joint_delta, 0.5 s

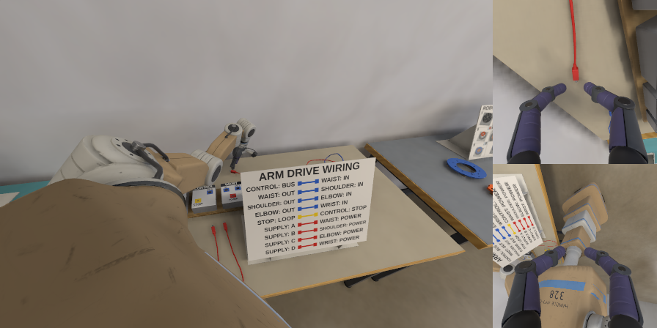R joints 144 47 -125 100 -84 58 -99, 315 -298 1224, -20 36 -91, -57 -80 -19, 28, tips 0 -23 146, 0 22 146. L joints 36 27 14 54 -22 -97 25, 416 572 884, -13 23 -97, -86 -51 -1, 26, tips 0 22 146, 0 -21 147. Torso joints 597. Base. Head 50 44. Camera 70 64 1471, 46 56 -69, 77 -64 0

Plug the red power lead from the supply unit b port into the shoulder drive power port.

R500499499499500501499499t500500500 L508504496472502515494499i500500500 B500500500 E499500
